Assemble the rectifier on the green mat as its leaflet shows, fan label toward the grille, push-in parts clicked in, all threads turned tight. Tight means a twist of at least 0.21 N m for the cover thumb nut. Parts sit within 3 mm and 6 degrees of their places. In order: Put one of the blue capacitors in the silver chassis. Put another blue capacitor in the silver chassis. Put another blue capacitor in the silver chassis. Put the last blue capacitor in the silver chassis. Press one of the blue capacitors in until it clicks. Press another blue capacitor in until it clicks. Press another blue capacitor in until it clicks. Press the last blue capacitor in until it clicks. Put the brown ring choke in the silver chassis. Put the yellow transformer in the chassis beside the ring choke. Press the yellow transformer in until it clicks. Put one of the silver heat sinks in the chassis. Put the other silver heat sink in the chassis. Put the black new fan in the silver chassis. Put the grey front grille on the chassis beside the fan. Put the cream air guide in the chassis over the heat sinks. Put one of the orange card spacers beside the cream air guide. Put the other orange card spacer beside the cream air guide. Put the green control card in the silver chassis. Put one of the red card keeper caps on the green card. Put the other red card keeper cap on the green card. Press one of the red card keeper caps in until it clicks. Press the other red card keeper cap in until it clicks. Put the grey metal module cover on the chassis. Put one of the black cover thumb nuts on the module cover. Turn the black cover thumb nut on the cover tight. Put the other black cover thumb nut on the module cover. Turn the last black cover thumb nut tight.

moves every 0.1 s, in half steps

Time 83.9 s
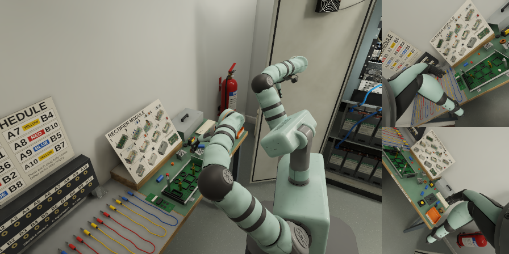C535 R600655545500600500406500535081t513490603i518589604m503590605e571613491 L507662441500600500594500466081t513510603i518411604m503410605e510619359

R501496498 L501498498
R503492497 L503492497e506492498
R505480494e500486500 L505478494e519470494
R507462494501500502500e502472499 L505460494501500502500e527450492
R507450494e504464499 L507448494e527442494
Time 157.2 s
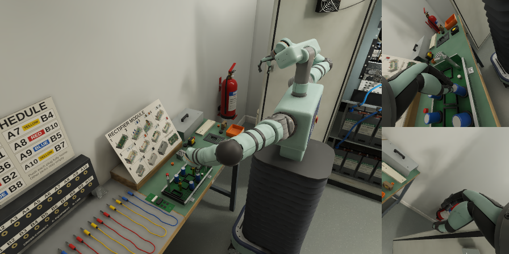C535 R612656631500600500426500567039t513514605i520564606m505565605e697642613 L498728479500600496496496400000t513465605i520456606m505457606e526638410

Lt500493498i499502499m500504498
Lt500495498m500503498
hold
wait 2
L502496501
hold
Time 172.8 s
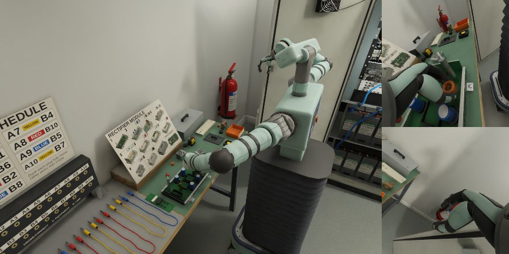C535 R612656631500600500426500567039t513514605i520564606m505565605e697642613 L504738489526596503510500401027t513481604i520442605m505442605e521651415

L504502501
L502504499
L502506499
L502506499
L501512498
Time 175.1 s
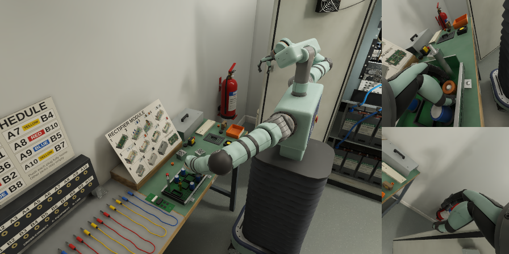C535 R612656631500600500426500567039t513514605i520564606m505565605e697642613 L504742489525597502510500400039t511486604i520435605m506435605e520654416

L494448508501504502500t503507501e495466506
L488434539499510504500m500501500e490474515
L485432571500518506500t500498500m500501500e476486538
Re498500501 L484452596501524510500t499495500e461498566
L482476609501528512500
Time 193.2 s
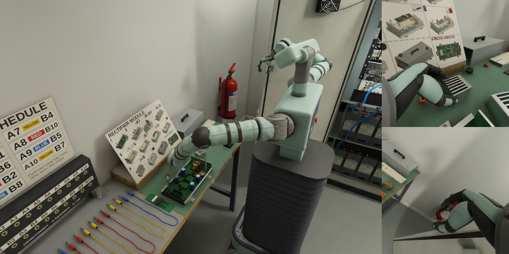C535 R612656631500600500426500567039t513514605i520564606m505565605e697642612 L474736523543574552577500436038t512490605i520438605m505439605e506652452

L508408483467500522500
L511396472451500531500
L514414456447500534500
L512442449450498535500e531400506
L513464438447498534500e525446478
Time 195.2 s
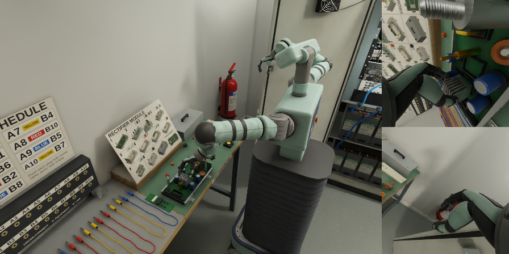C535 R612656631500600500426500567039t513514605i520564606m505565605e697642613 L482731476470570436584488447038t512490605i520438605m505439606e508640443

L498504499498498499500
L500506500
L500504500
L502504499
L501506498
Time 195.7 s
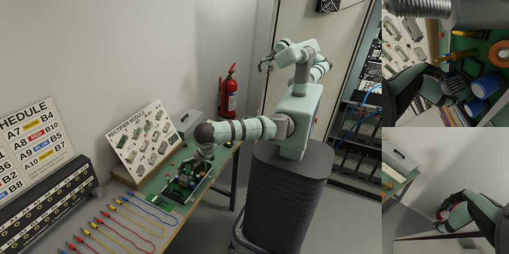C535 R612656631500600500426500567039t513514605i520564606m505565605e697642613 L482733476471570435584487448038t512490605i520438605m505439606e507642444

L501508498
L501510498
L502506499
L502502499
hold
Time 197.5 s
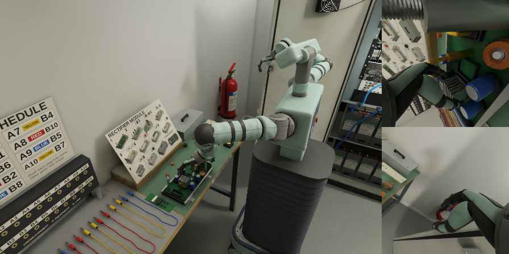C535 R612656631500600500426500567039t513514605i520564606m505565605e697642613 L482735476470570435584487448055t513496604i520427605m505430605e507643445

L513454530
L526444555502506501500m500499500
L542442579504512505500m500503500e494474552
L553460595504514505500e492488581
L555482605504516505500m500503500e494502600
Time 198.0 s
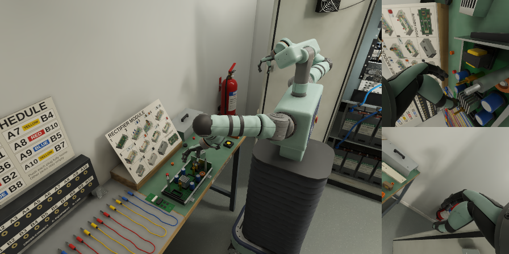C535 R612656631500600500426500567039t513514605i520564606m505565605e697642613 L490722494463570439580490441057t513495605i520427605m506425605e506637455

L555494609504518507500e499516604
L555496609506518507500e507522602
L556500607507518504500e515518600
L554506601506516505500
L547516588505514503500
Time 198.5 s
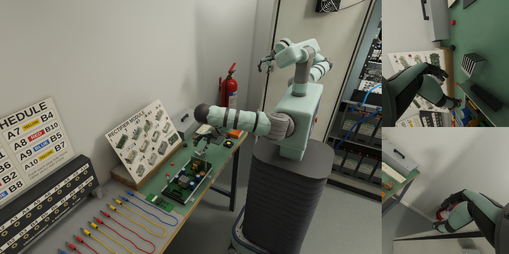C535 R612656632500600500426500567039t513514605i520564606m505565605e697642612 L504723525450570449570498429056t513495605i520427605m506427605e508642484

L539530570504512501500
L526536545504508501500
L512536521
L504522505
hold
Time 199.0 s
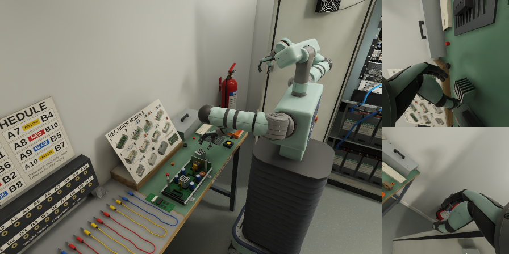C535 R612656632500600500426500567039t513514605i520564606m505565605e697642613 L510731537447571453566500425056t513495605i520427605m506427605e512651495

L501498498
hold
L499500496
L491516490
L485534484501502502500
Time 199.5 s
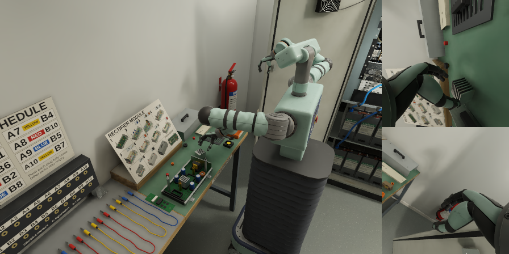C535 R612656632500600500426500567039t513514605i520564606m505565605e697642612 L509734536447571454565500424056t513495605i520427605m506427605e512653494

L485538484
L488530487
L493514492500500500500
L499502496
hold
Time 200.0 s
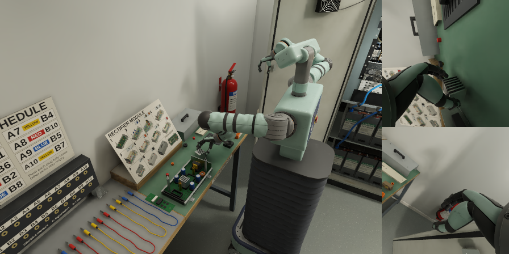C535 R612656632500600500426500567039t513514605i520564606m505565605e697642612 L507740534446570454565500424056t513495605i520427605m506427605e512658492

hold
Lt500498500i500502500m500503500
Lt500496500i500505500m500505500
Lm500505500
Lt500496500i500505500m500505500
Lt500496500i500505500m500505500
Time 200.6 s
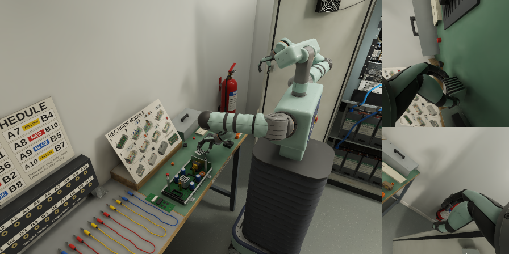C535 R612656631500600500426500567039t513514605i520564606m505565605e697642613 L507740534446571454565500424047t513492605i520432605m506432605e512658492

Lt500496500i500505500m500505500
Lt500496500i500505500m500505500
Lt500500499i500501500m500501500
Lt501487498i499505499m499505498
Lt502474494i499511497m499511496
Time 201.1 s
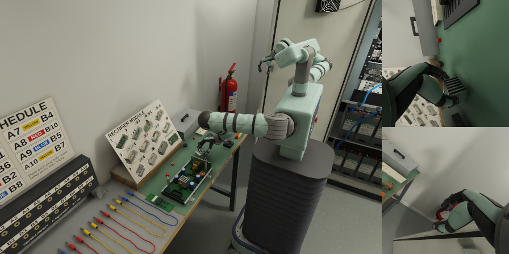C535 R612656632500600500426500567039t513514605i520564606m505565605e697642613 L507740534446571454565500424041t513489604i520436605m506436605e512658492

L499492498t503466490i498516496m499516494
L499468498i498516496
L499440496499498496500t502466490i498518496m500517495
L495414491495490476500
L490400486491484455500
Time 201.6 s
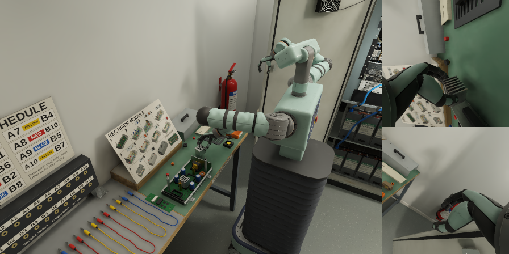C535 R612656632500600500426500567039t513514605i520564606m505565605e697642612 L506729533453574451567494426038t513487604i520437605m506437605e510648488

L486404479493480442500
L481416472499480434500
L476434461507482429500
L473450450513484432500
L470468440523482435500
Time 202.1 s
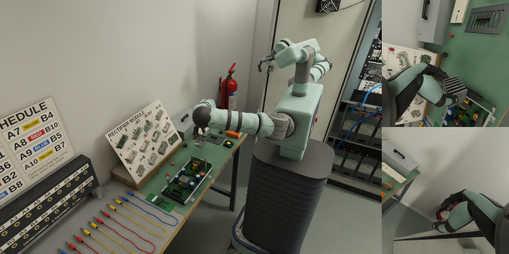C535 R612656632500600500426500567039t513514605i520564606m505565605e697642612 L503709525512586450562454436038t512487604i520437605m506437605e506635461

L468480434532482437500
L467488428540480443500
L467494424546476451500
L468498420553472462500
L468500418556466471500
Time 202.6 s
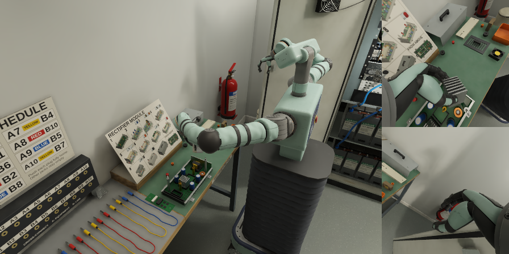C535 R612656631500600500426500567039t513514605i520564606m505565605e697642612 L496707507560580492552454428038t512487604i520437605m506437605e513642429

L470504411558462485500
L471508408554460499500
L476518426540466507500
L485528448524474510500
L491532461518478511500e528520469
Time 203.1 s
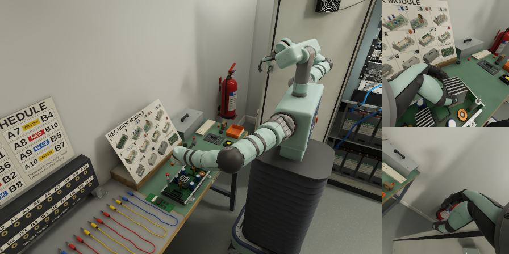C535 R612656631500600500426500567039t513514605i520564606m505565605e697642613 L489711488555571544574484434038t512487604i520437605m506437605e528644407

L492534465516480512500e536542460
L492550467512480513500e537570464
L498572473510482514500t505466490m499517494e535588471
L501572483507488508500e528584483
L502556493503494503500e514566498
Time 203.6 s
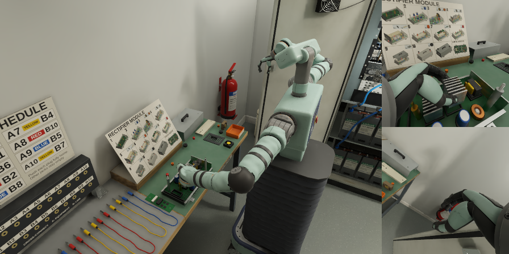C535 R612656631500600500426500567039t513514605i520564606m505565605e697642613 L486727481538571560585500447038t512488604i520437605m506437605e537662400

L502532501e507538502
L503512503
hold
hold
hold
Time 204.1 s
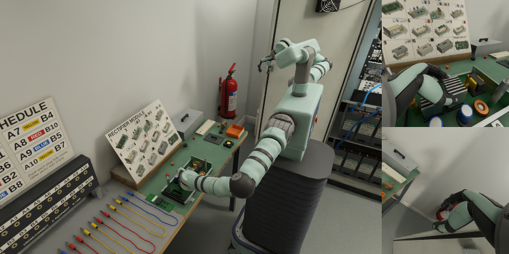C535 R612656631500600500426500567039t513514605i520564606m505565605e697642613 L486731481537571560585500447038t513488604i520437605m506437605e538667400

hold
hold
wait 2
L499494502498500501500
L497494503498500499500
L498498501e501508502
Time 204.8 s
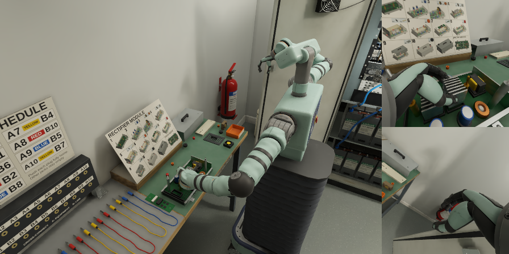C535 R612656631500600500426500567039t513514605i520564606m505565605e697642613 L486731481538571559585499447038t513488604i520437605m506437605e537666400

L500502500e508516498
L502504499e506512498
L502504499e502514501
L502504499e504514501
L502506499e504514501
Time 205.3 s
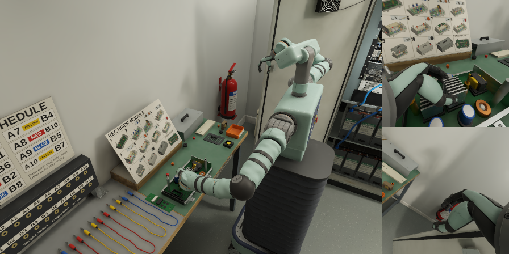C535 R612656631500600500426500567039t513514605i520564606m505565605e697642613 L486733481538571559585499447038t513488604i520437605m506437605e538670400

L502510499e506516500
L502510499e503518503
L502506499e502512501
Le502504499
hold
hold
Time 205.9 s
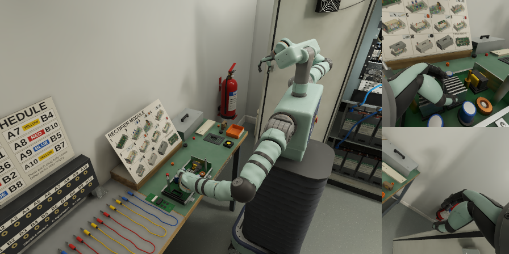C535 R612656631500600500426500567039t513514605i520564606m505565605e697642613 L486735481538571560585499447039t513488604i520437606m505437605e539674401

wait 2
Lt501482497i499509499m499509498
Lt499500500i500501500m500501500
Lt500501500i500499500m500499500
Lt500501500i500498500m500498500
Lt500501500i500498500m500498500
Lt500502500i500497500m500497500
Lt500506500i500493500m500493500
Lt500504500i500494500m500494500
Lt500501500
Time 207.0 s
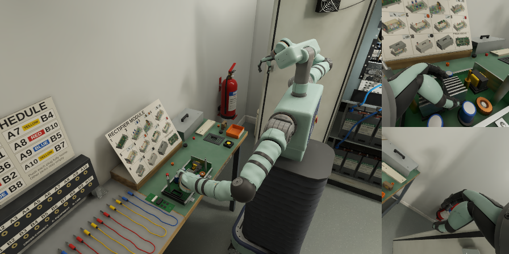C535 R612656631500600500426500567039t513514605i520564606m505565605e697642613 L486735481538571559585499447053t512495605i520429606m506429606e539674401

hold
L499484496
L495458491500502500500t500499500e504486493
L502432501500512500500
L517410524500524500500
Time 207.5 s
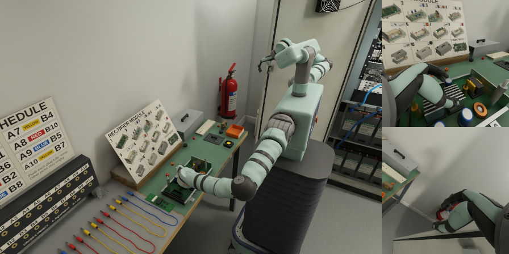C535 R612656631500600500426500567039t513514605i520564606m505565605e697642613 L486725482541571557581499442053t512494605i520428606m506428606e539670399

L534408551500532500500
L550426573500540500500
L561452588502546499500
L566474597502550499500
L569488603502554499500
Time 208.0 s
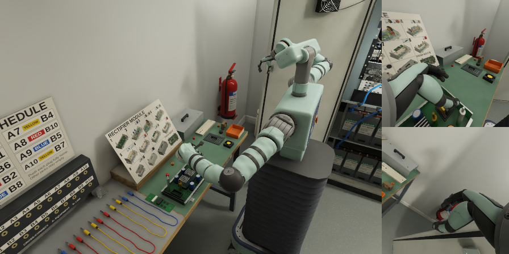C535 R612656631500600500426500567039t513514605i520564606m505565605e697642613 L501711503561571536551499414053t512493605i520428606m506428606e530668407

L569494603502556499500
L569496603500558500500
L572496604500558500500
L572496604502558499500
L573496602502556499500
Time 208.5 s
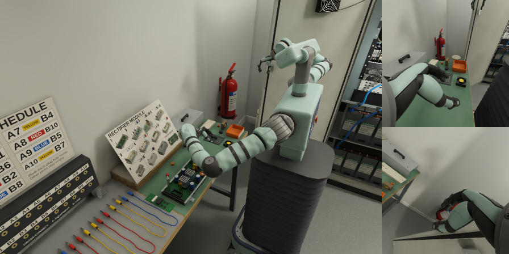C535 R612656631500600500426500567039t513514605i520564606m505565605e697642613 L521711531571570498498500400053t512493605i520428606m506428606e515680437

L573500600501554502500
L573508600501552502500
L569526593502548499500
L561552580502544499500
L549570563501538502500
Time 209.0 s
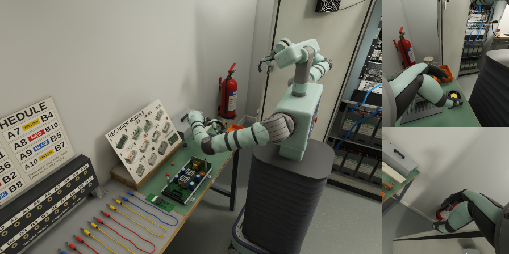C535 R612656632500600500426500567039t513514605i520564606m505565605e697642612 L538720556563570466452500412053t512493605i520428606m506428606e515684477

L536576544501530502500
L522570525502520501500
L512554513502512501500
L507532504
L502512499
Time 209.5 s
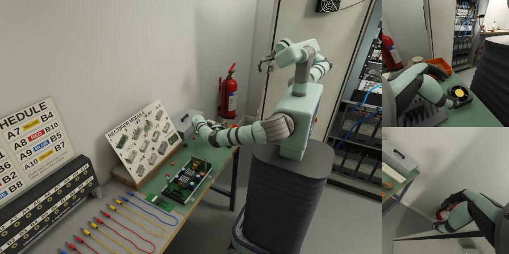C535 R612656632500600500426500567039t513514605i520564606m505565605e697642613 L543735561557570458440501420053t512493605i520428606m506428606e525689496

L499500498501500502500
hold
L501498498
L501498498
hold
L499498496
